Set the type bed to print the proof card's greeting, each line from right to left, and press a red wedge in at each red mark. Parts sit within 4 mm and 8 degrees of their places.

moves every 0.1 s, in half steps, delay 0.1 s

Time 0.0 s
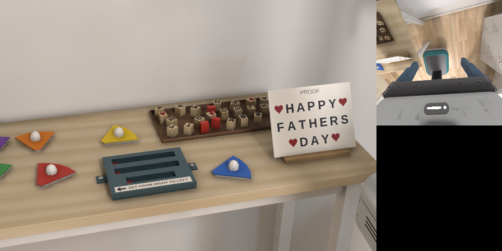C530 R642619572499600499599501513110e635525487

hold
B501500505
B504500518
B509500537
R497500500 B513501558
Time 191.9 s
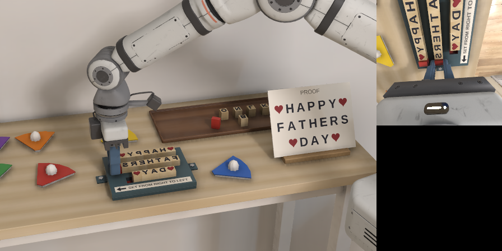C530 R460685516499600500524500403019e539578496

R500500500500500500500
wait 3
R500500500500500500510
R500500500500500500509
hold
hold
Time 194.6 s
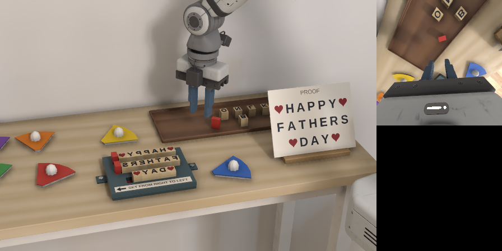C530 R513674563500600500589500455028e568554519

R536518535501482497500
R517514516500492500500
hold
hold
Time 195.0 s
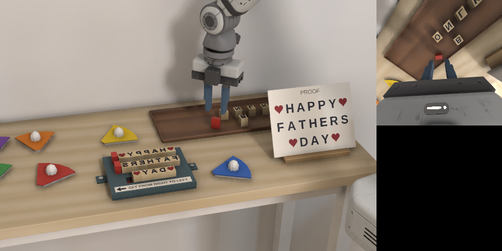C530 R517676566499600500592500461028e570554522

hold
R498506501502496499500
R499514498502494499500
R499524498500494500500
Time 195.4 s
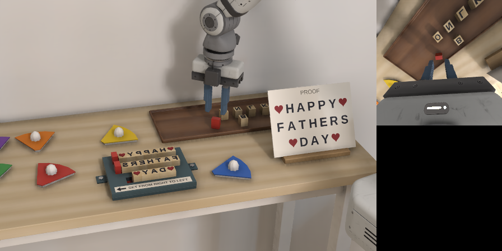C530 R517678566500600500593500463028e569555522

R499532498500494500500
R500532500
R499526498
R500514500
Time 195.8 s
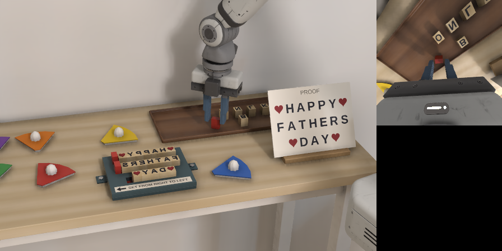C530 R516684566500600500594500465028e567559524

hold
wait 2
R500500500500500500472
hold
hold
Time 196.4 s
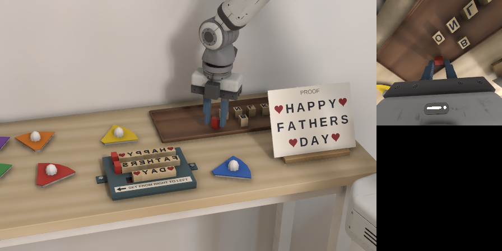C530 R516685566500600500594500465024e567559524

hold
hold
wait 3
R502482499
R501464497
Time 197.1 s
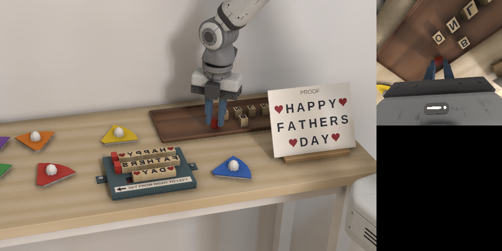C530 R516684566500600500594500465019e567558524

R497446495500502500500
R489442488499506498500
R470458464500518500500
R449482436500530500500
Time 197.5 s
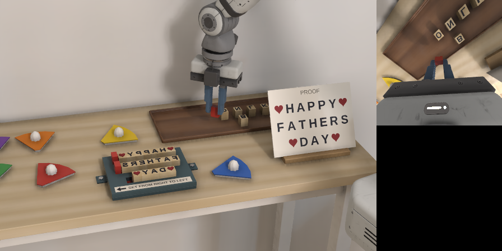C530 R515674564500600500592500462019e569553519

R427496412503540501500
R414500398506548503500
R409500394507550505500
R410500391505552506500
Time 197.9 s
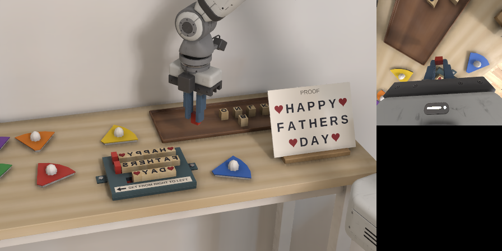C530 R498673544500600504576503435019e560554507

R410500391505552506500
R411500393506552508500
R413500397506550508500
R422504405505546506500
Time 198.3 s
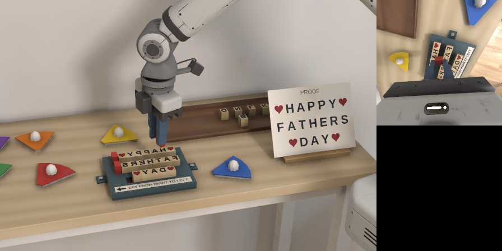C530 R479673521498600509545509411019e551559494

R442512431503534505500
R465518458500520504500
R484512481499510503500
hold
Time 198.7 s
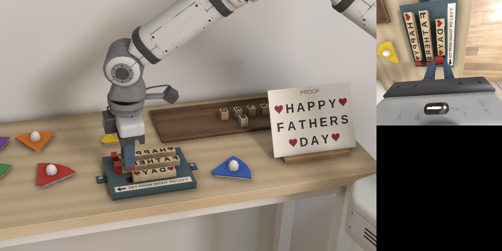C530 R467675508498599512525512404019e545565488

hold
hold
hold
R500514500
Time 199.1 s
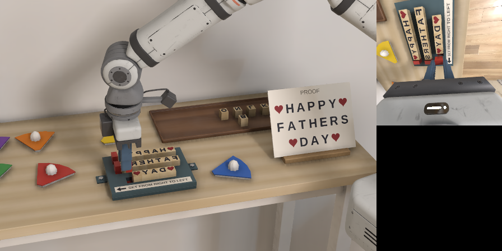C530 R467675508497599512524512404019e545565488

R500526500
R503528501
R505520502
R505514502
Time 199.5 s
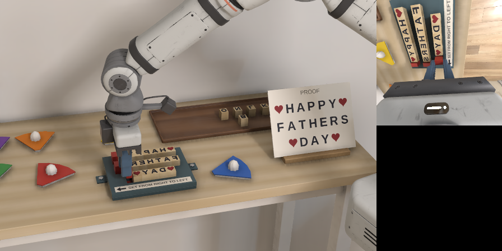C530 R467680508498599512524512404019e544567488

R500508500
R501504497498500501500
R502502495497500499500
R501504497492500497500
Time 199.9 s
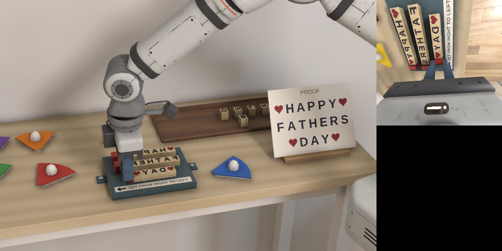C530 R468682507497599511524511404019e543568488

R499510498485500497500
R498512501485500497500
R498514501487500497500
R498508501492500497500
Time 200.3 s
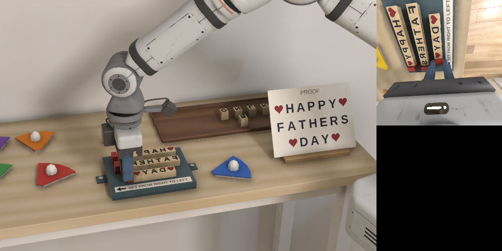C530 R467683508499600502524503403019e542570492

hold
hold
R500514500
R500524500
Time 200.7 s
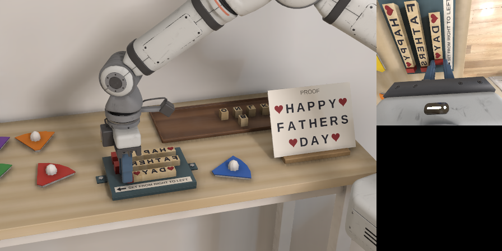C530 R467684508500600500524500403019e542571492

R500532500
R500540500
R502540499
R502542499
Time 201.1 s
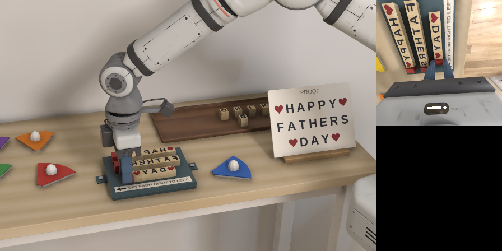C530 R467684508500600500524500403019e541572492

hold
hold
hold
R502526499
R502514499
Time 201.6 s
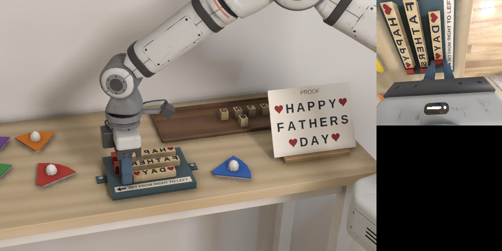C530 R467685508500600500524500403019e541572492

R502504499
R502498499
R502496499
hold
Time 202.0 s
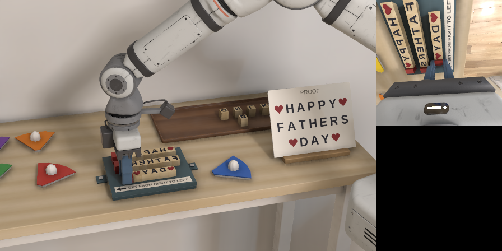C530 R467685508500600500524500403019e542571492

hold
R500498500500500500500
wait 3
R500498500500500500510
R500498500500500500509
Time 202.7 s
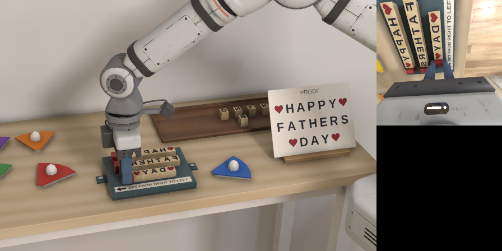C530 R467684508500600500524500403026e542571492

hold
hold
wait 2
R502482499
R502460499500500500540
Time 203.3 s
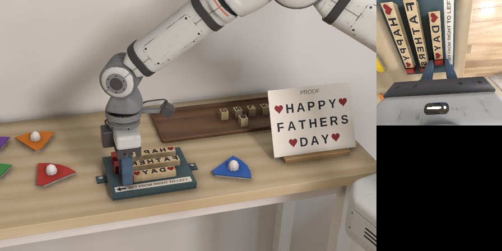C530 R467683508500600500524500403028e542570492

R504432500500500500540
R505412502502500499540
R512398505500500500540
R519398506500500500540
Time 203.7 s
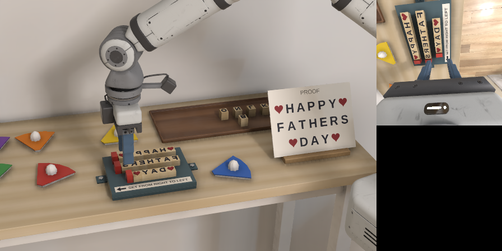C530 R468665508499600500524500403049e549561491

R525410509499500498540
R527430509499500498540
R525460509500500500540
R525484509500500500534
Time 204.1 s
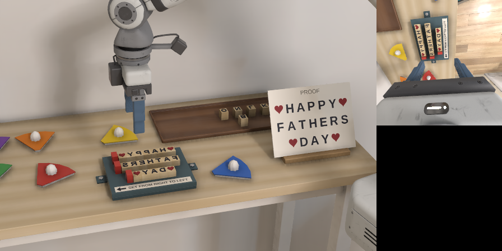C530 R474650510499600500524500403085e557552491

R518498509
R510500506
R505500502
hold
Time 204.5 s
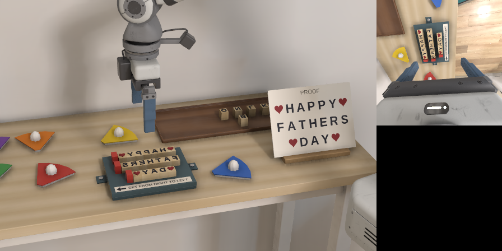C530 R477649511500600500524500403110e559550491

hold
hold
hold
hold
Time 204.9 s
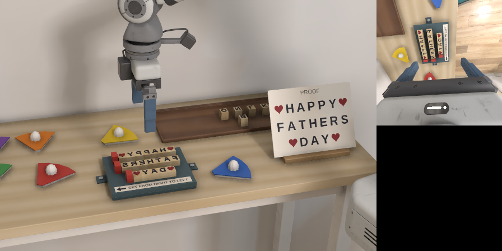C530 R477649511500600500524500403110e559550491

hold
hold
hold
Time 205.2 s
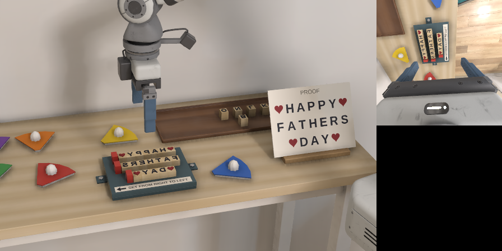C530 R477649511500600500524500403110e559550491

hold
hold
hold
hold
hold
hold
hold
R500500500
done
